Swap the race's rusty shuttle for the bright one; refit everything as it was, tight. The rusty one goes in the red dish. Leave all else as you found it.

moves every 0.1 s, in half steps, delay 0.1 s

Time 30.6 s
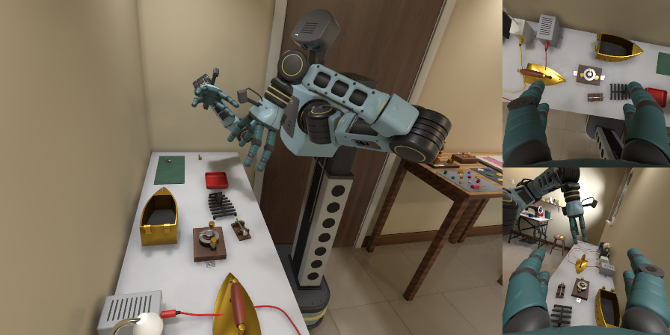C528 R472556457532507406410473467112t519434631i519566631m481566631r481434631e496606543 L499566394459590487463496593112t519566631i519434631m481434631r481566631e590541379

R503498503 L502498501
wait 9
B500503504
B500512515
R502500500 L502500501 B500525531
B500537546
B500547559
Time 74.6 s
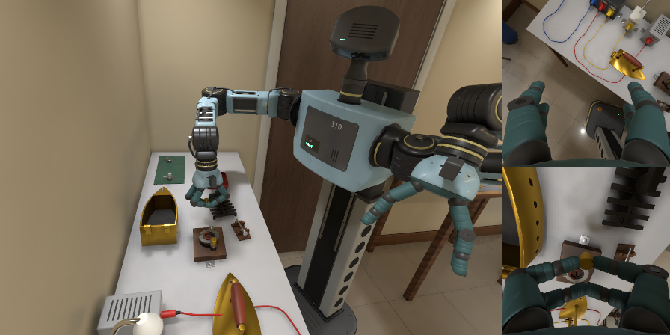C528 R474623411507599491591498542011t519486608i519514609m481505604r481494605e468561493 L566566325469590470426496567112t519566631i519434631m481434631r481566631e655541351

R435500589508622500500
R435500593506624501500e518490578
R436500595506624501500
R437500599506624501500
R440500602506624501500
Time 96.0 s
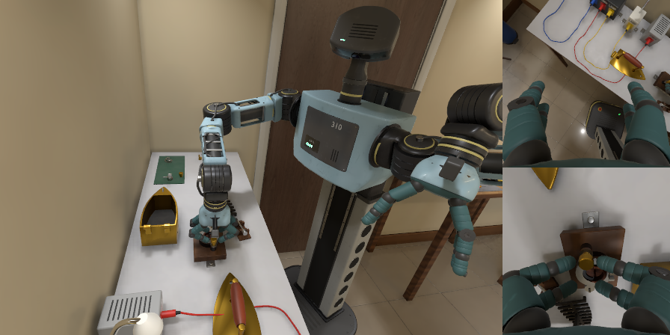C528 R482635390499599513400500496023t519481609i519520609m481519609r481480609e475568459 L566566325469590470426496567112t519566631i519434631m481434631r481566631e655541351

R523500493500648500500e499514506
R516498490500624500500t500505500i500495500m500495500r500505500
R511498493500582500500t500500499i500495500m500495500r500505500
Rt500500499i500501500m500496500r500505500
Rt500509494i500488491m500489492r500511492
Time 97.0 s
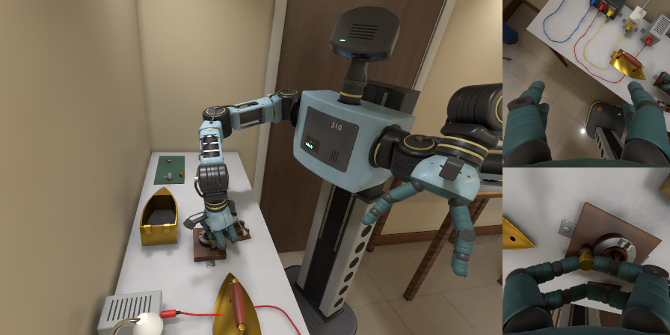C528 R487636388510599508440500580010t519487608i519513608m481504602r481495602e475571460 L566566325469590470426496567112t519566631i519434631m481434631r481566631e655541351

R483496514500374500500r500511492
R478498513500358500500i500479481m500489490e501486494
R477498507500354500500t500514490i500480483m500489491r500510491e500478492
R476498504500352500500t500513491i500481484m500490492r500509492
R475498498500352500500i500481485r500509493
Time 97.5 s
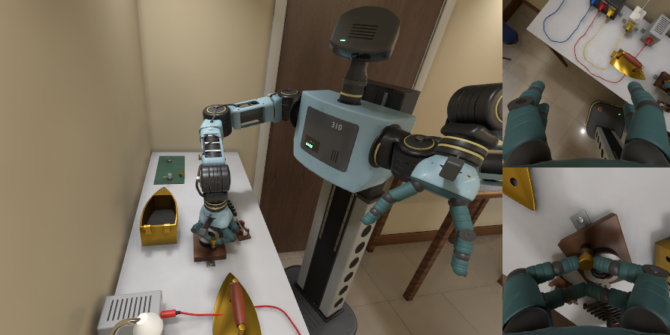C528 R483636390502599513401500515011t519487608i519513608m481505604r481495604e475569459 L566566325469590470426496567112t519566631i519434631m481434631r481566631e655541351

R476498493500350500500i500482485m500491492r500508493
R479498489500350500500t500512492m500492493r500508494e498486500
R482498486500350502500i500483486e497484503
R488498482500352500500e497484503
R491498479500352500500e497488503
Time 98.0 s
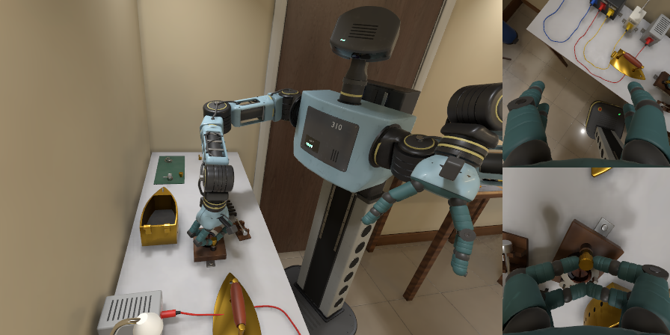C528 R479635389490599508436500423011t519486608i519514608m481505604r481495604e474566459 L566566325469590470426496567112t519566631i519434631m481434631r481566631e655541351

R497498478500352500500e496492509
R501498479500352500500t500511493i500483487m500493494r500507494e496492507
R506498480500350500500e496492507
R510498481500350500500
R515498484498350500500
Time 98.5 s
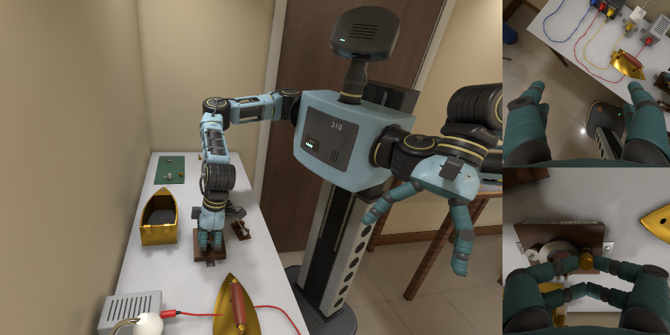C528 R478635384488599496532500405011t519486608i519514609m481505604r481495604e473564460 L566566325469590470426496567112t519566631i519434631m481434631r481566631e655541351

R520498487498352500500
R522498491498352500500e497500507
R523498495500350500500e500500500
R525498500500350500500e500498500
R524498507500350500500
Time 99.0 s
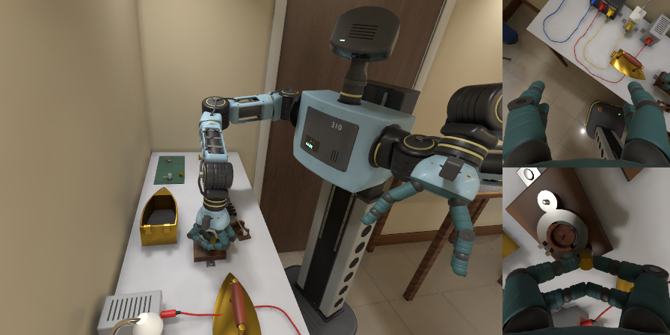C528 R481635380497599487598500479011t519487609i519514609m481505604r481495604e473564462 L566566325469590470426496567112t519566631i519434631m481434631r481566631e655541351

R523498511498350500500
R522498515498352500500t500508495i500487490m500495496r500505496
R519498518498352500500t500503499i500495498m500498499r500502499
R515498519500366500500t500499500i500501500m500501500r500499500e504500491
R507500511500442500500t500497500i500503500m500503500r500497500
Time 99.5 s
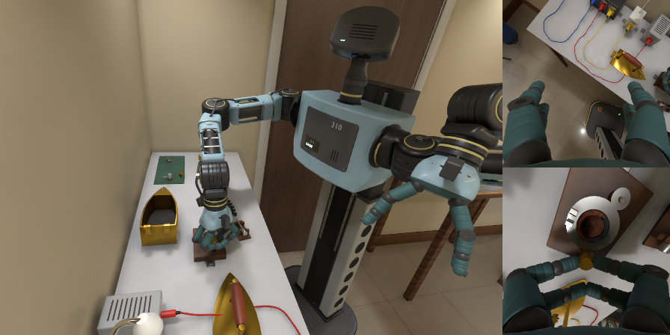C528 R486635382509599491569500573012t519486609i519514609m481506605r481494605e473565462 L566566325469590470426496567112t519566631i519434631m481434631r481566631e655541351

R498500499500530500500t500495499i500505499m500505499r500495499
R489500490500602500500t500494499i500506499m500510502r500490502
R485498487500634500500t500496500i500504500m500510503r500490503e499494502
R481498490498644500500t500499500i500501500m500508503r500492503e498490500
R478498493498648500500t500501500i500499500m500505502r500496502
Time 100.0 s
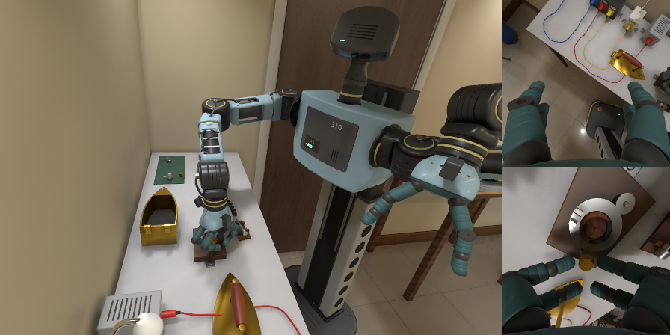C528 R486635382508599490577500564025t519479609i519520609m481514606r481485606e473565462 L566566325469590470426496567112t519566631i519434631m481434631r481566631e655541351

R477500497498650500500r500498502
R476498502498650499500
R477498507500648498500m500501501r500499501e503498493
R478498511500648500500e504496491
R481498517500648500500e504492489
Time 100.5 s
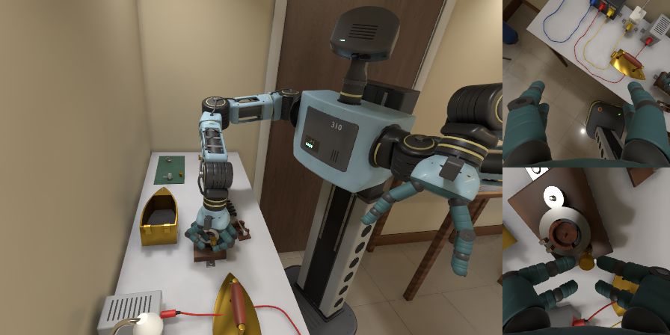C528 R481635381496599487595500468023t519480609i519520609m481519608r481481609e473564462 L566566325469590470426496567112t519566631i519434631m481434631r481566631e655541351

R484500520500650500500
R489500523498650500500
R491500525500650500500
R498500527500650500500e506504488
R502498526500650500500
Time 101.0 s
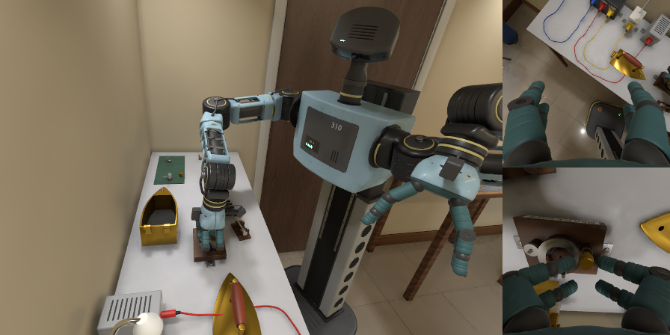C528 R478635384487599497522500402023t519480609i519520609m481520609r481481609e473564460 L566566325469590470426496567112t519566631i519434631m481434631r481566631e655541351

R508498525500648500500
R512498524500648500500
R517500521500648500500
R519500518500650500500e503512497
R524498513500650500500e503510497
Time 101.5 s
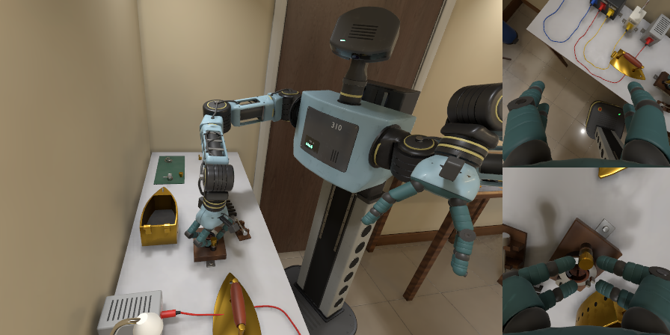C528 R479635389491599509428500431023t519480609i519520609m481520609r481481609e474566459 L566566325469590470426496567112t519566631i519434631m481434631r481566631e655541351

R525500509500648500500e502510500
R526500504500648500500e502514500
R524500498500648500500t500505500i500495500m500495500r500505500
R521498495500650500500
R521498491500642500500t500505500i500495500m500495500r500505500
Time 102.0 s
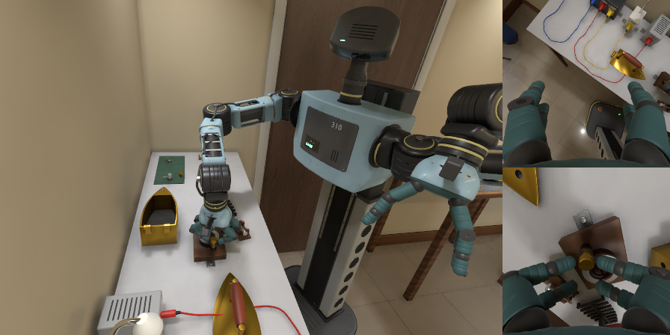C528 R484635390503599512403500526021t519481609i519519609m481519609r481482609e475569459 L566566325469590470426496567112t519566631i519434631m481434631r481566631e655541351

R515498492500604500500i500495500m500495500r500505500
Rt500501500i500499500m500499500r500501500
R502500501500524500500t500508494i500487490m500488491r500511491
Rt500515486i500478478m500480480r500520480
Rt500519481i500475470m500478474r500522474
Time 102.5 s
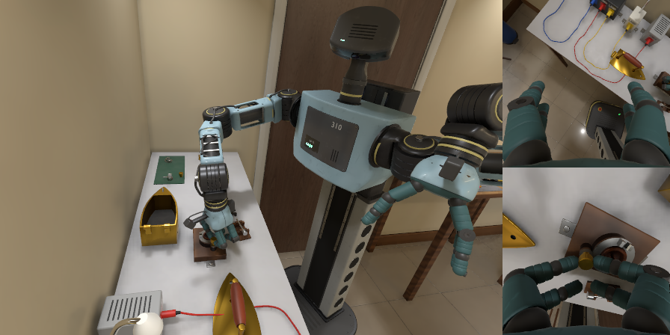C528 R487635389510599508440500580013t519485609i519514609m481511608r481489607e475571460 L566566325469590470426496567112t519566631i519434631m481434631r481566631e655541351

Rt500517485i500477475m500485486r500515486
R500496502t500517486i500476476m500486488r500514488
R497496505498474500500t500516487i500477478m500486490r500514490e499490496
R492496510498432500500m500487489
R487496513498390500500t500516488i500478479r500513489
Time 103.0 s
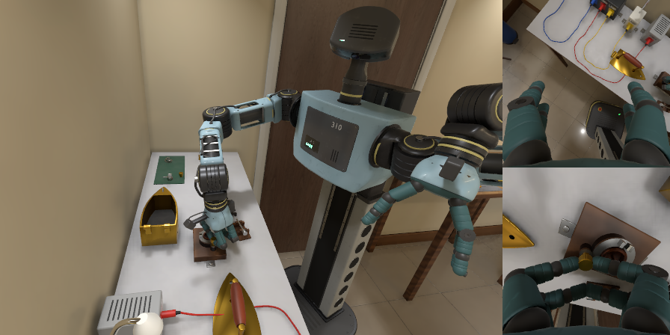C528 R486636389510599508436500577010t519486607i519513608m481505603r481495603e475571460 L566566325469590470426496567112t519566631i519434631m481434631r481566631e655541351

R480496513500364500500t500515488i500479480m500487488
R478496509500354500500t500515489i500479481m500488489r500512489e501482494
R477496505500352500500t500514490i500480482m500489490r500511490e500480492
R476496502500352500500e499482496
R476498495500352500500i500480483m500490491r500510491e499482496
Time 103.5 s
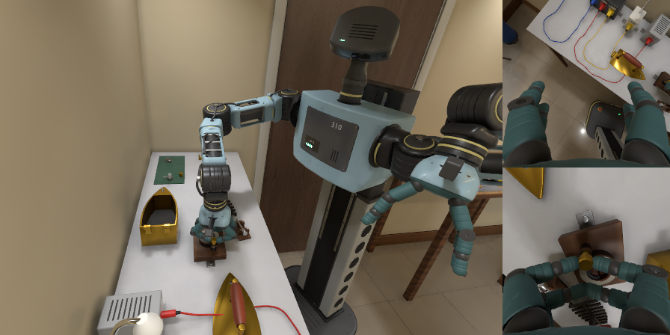C528 R482635390499599513400500495011t519486608i519513608m481505604r481495604e475568459 L566566325469590470426496567112t519566631i519434631m481434631r481566631e655541351

R479498490500352502500t500513490i500481483
R481498488500350502500t500513491i500481484m500490492r500510492
R486498483500350500500r500509492
R490498482500350500500m500491492e496490507
R493498479500352500500e496486507
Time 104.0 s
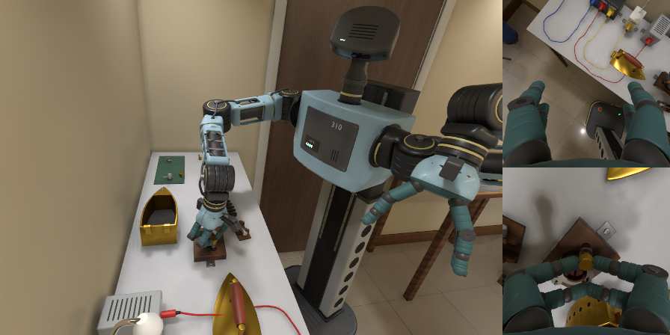C528 R478635388488599506453500412011t519486608i519513608m481505604r481495604e474566459 L566566325469590470426496567112t519566631i519434631m481434631r481566631e655541351

R499498480500352500500t500512491i500482484m500491492r500509492e496488507
R503498479500352500500e496488507
R508498480500350500500i500482485r500509493
R512498483500350500500t500512492m500491493
R517498486500350500500
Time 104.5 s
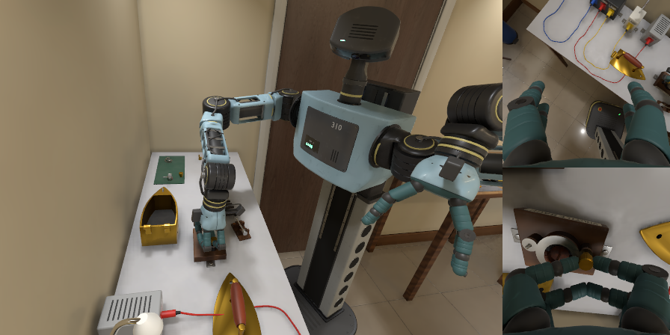C528 R478635383489599494551500414011t519486608i519513608m481505604r481495604e473563460 L566566325469590470426496567112t519566631i519434631m481434631r481566631e655541351

R520498489498350500500
R523498495498352500500e497502507
R524498498498352500500e499498502
R524498505500350500500
R525498509500350500500
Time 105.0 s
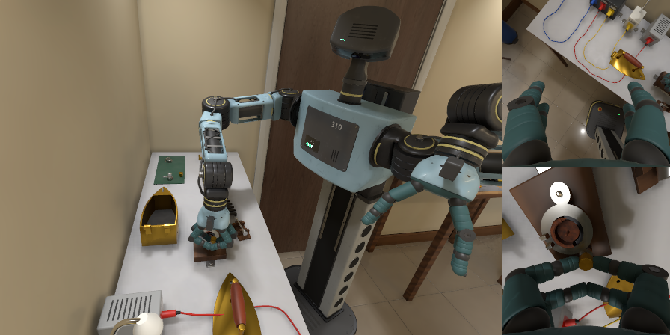C528 R483635380500599487600500499011t519486608i519513608m481505604r481495604e473564462 L566566325469590470426496567112t519566631i519434631m481434631r481566631e655541351

R524498513500350500500i500483486m500492493r500508493
R520498516500350500500e503504495
R517498521500350500500e503500495
R513498520500376500500
R508496515500420500500
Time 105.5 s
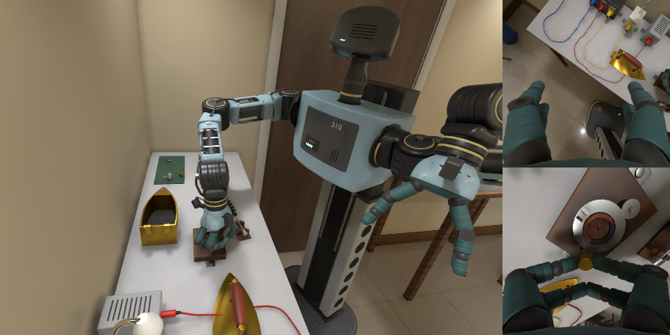C528 R487635383511599493552500585011t519486608i519513608m481505604r481495604e473565461 L566566325469590470426496567112t519566631i519434631m481434631r481566631e655541351

R504492507
R501488504500486500500
R500488502
hold
hold
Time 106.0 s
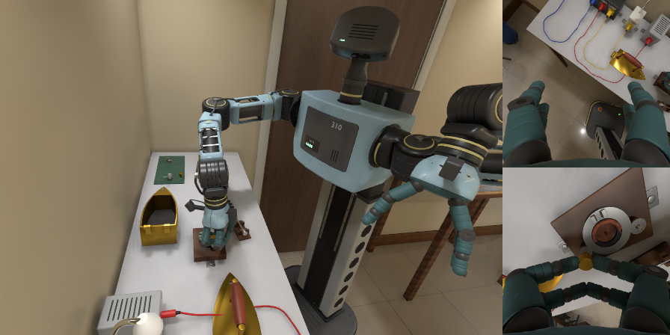C528 R488634384512599496529500596011t519486608i519513608m481505604r481495604e473564461 L566566325469590470426496567112t519566631i519434631m481434631r481566631e655541351

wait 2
R501490504
R501480504
R501472504
R499466504
R494464510500506500500
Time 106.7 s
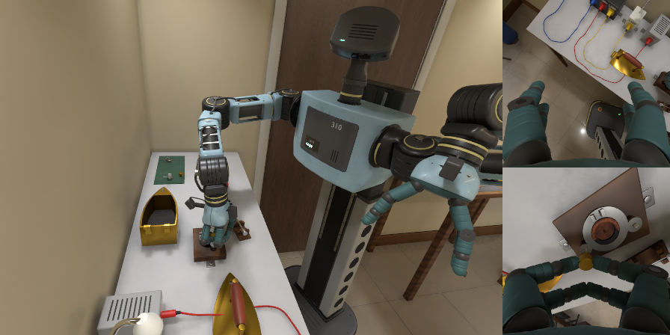C528 R488631384512599496529500596011t519486608i519513608m481505604r481495604e473563461 L566566325469590470426496567112t519566631i519434631m481434631r481566631e655541351

R487462522500516500500
R471466542500534500500
R453470564502552501500
R438480584502568501500e475480588
R426486597504578501500e479480602
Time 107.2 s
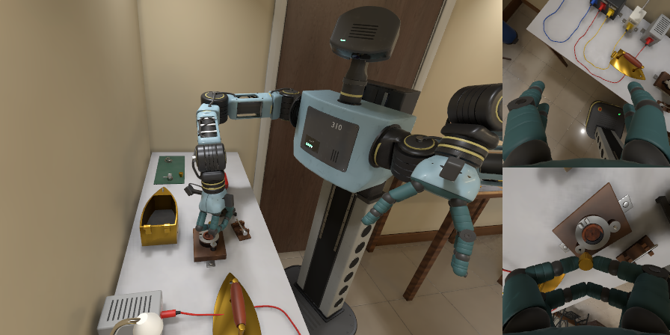C528 R484624389511599495543500590011t519486608i519513608m481505604r481495604e470560468 L566566325469590470426496567112t519566631i519434631m481434631r481566631e655541351

R420494607504586501500e485484610
R417496610504588501500e491490613
R416500614502590501500e500494613
R414500615502588501500e507494611
R412500617502588501500
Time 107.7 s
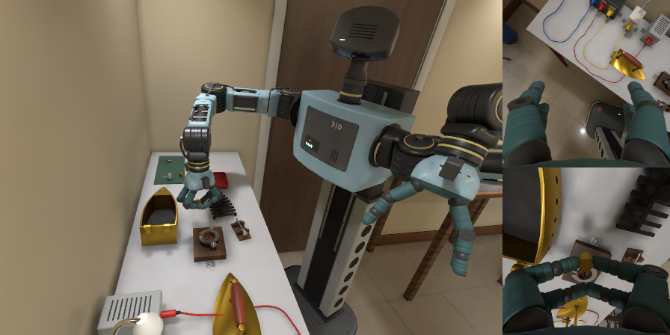C528 R468623409506599491585499552011t519486608i519513608m481505604r481495604e468557490 L566566325469590470426496567112t519566631i519434631m481434631r481566631e656541351

R412500617502588501500
R411500619502590501500
R411500621502590501500
R412500623500590502500
R414500625500588502500e532500577
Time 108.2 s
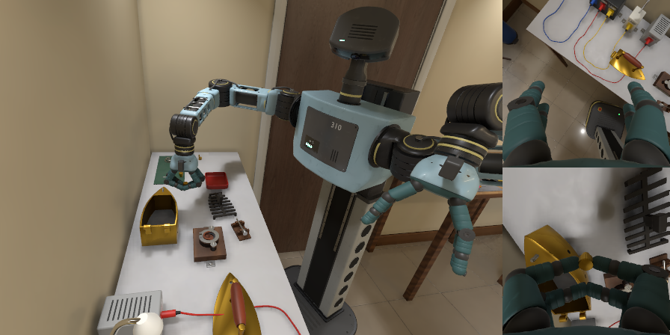C528 R450623433500600490600500493011t519486608i519513608m481505604r481495604e472557511 L566566325469590470426496567112t519566631i519434631m481434631r481566631e655541351

R415498627500588502500e535498570
R415498629500588502500e535498562
R415498629500588502500e531500554
R415500631501588504500e532502548
R417502630499588504500e528502539
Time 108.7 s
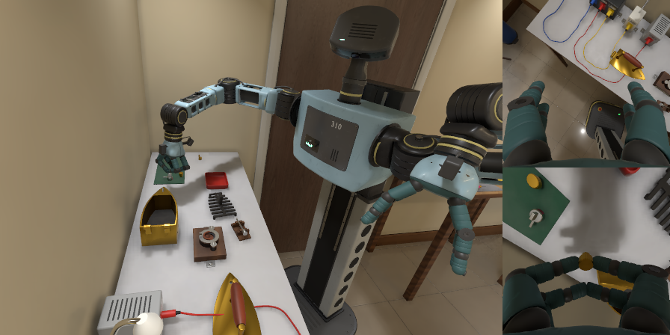C528 R433623458493599492577500437011t519486608i519513608m481505604r481495604e479557525 L566566325469590470426496567112t519566631i519434631m481434631r481566631e655541351

R420508632499588504500
R423524629499586502500
R428544624499582502500
R443566600499566502500
R460578573501550504500t500511493
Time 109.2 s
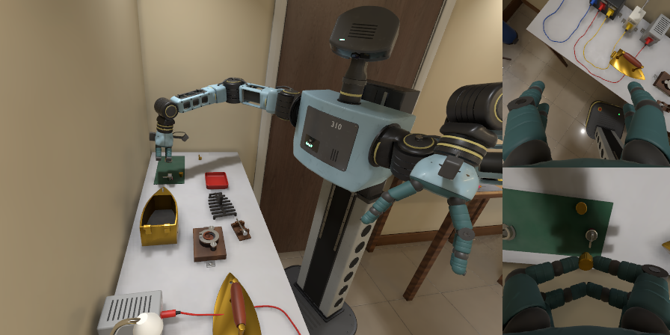C528 R417626484489599496528500404011t519486608i519513608m481505604r481495604e483558531 L566566325469590470426496567112t519566631i519434631m481434631r481566631e655541351

R477576544501530504500
R489566521
R497552507
R500540502
R502528500500500500500
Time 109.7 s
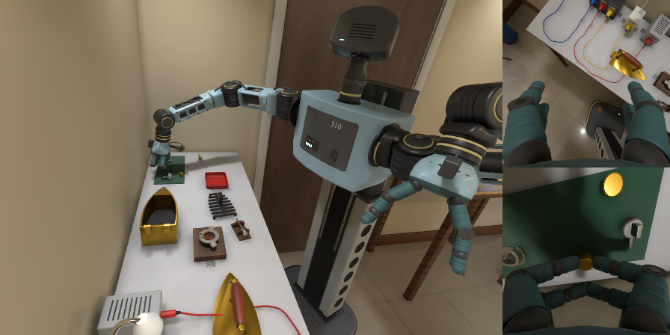C528 R411640494487599499505500400011t519486608i519513608m481505604r481495604e482562529 L566566325469590470426497567112t519566631i519434631m481434631r481566631e655541351

R502520500
R502512500
R502508500
hold
hold
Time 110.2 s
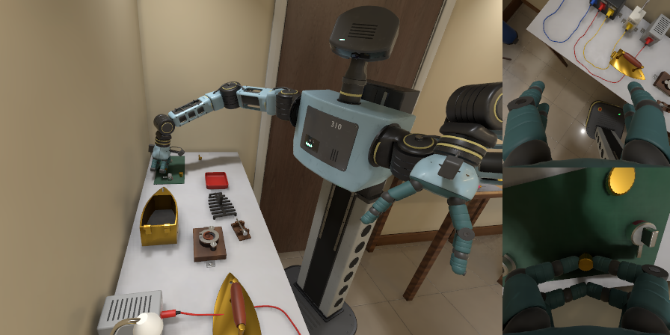C528 R411645494487599499505500400011t519486608i519513608m481505604r481495604e481563528 L566566325469590470426497567112t519566631i519434631m481434631r481566631e655541351

hold
R500500500
hold
hold
hold
hold
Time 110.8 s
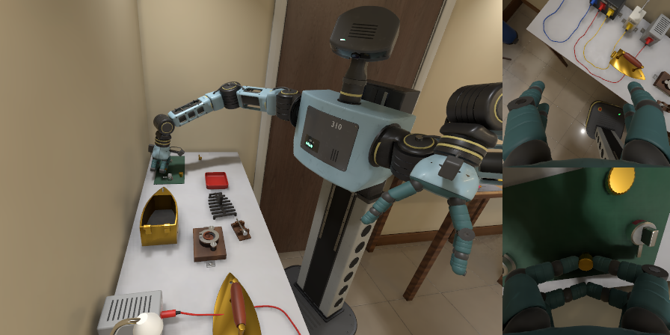C528 R411645494487599499505500400011t519486608i519513608m481505604r481495604e481563528 L566566325469590470426497567112t519566631i519434631m481434631r481566631e655541351

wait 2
Rm500493493r500507493
Rm500494494r500506494
Rt500505497i500491494m500498497r500501497
Rt500499500i500501500m500503500r500497500
Rt500498500i500502500m500505501r500495501
Rt500496500i500504500m500507501r500494501
Rt500494500i500506500m500511502r500489502
R502498501t500494500i500506500m500510503r500490503
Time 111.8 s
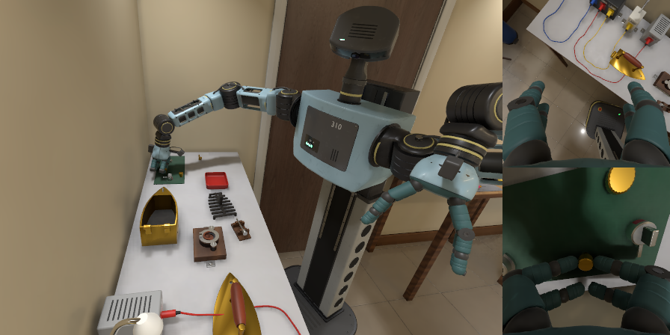C528 R411645494487599499505500400018t519482609i519517609m481511605r481489605e481563528 L566566325469590470426497567112t519566631i519434631m481434631r481566631e655541351

Rt500499500i500502500m500507503r500492503
hold
R502494501m500502502r500498502
R502490500m500501501
R502480500
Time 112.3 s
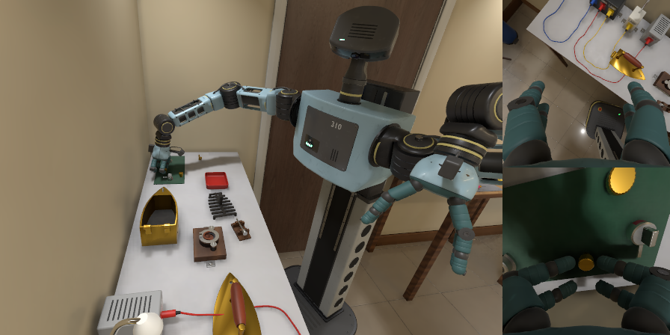C528 R411644494487599499505500400024t519480609i519520609m481520609r481480608e481563528 L566566325469590470426497567112t519566631i519434631m481434631r481566631e655541351

R502466500t500498500i500502500m500502500r500498500
R504450499t500489506i500511506m500511506r500489506
R505436497500502500500i500511506
R514422482498508500500t500492505
R528408461498516500500
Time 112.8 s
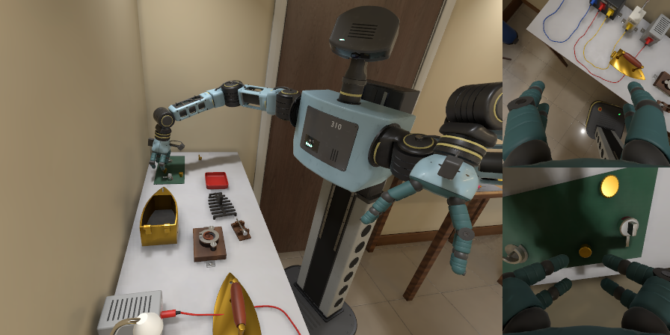C528 R412636493487599499504500400042t519471614i519529614m481529614r481471614e483561530 L566566325469590470426497567112t519566631i519434631m481434631r481566631e655541351

R546412434498528499500
R561430410497538497500
R573456392495544495500
R579478381495548495500
R584492378495550495500e473496465
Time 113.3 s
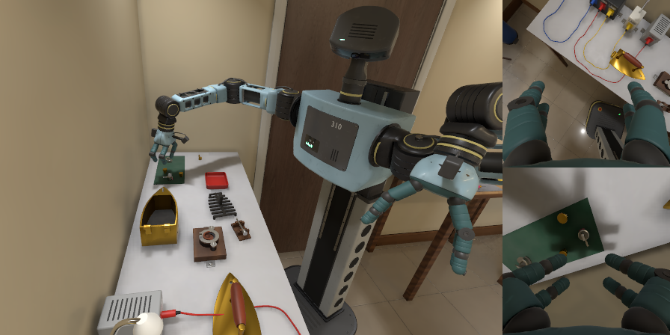C528 R421622478488599500483498402046t519469615i519531615m481531615r481469615e483559531 L566566325469590470426497567112t519566631i519434631m481434631r481566631e655541351

R586498377495550495500e467496456
R588500377495550495500e465496447
R588500377495550495500e463500439
R588500377495552495500e461498429
R588500377495552495500
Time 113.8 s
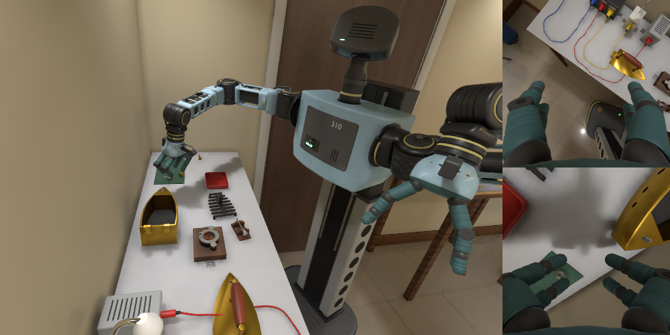C528 R438622453490599501450496413046t519469615i519531615m481531615r481469615e477558523 L566566325469590470426497567112t519566631i519434631m481434631r481566631e655541351

R588500377495550495500
R588500377495550495500
R588500377494550493500
R588500377496550493500e476506389
R588502377496550493500e483504383
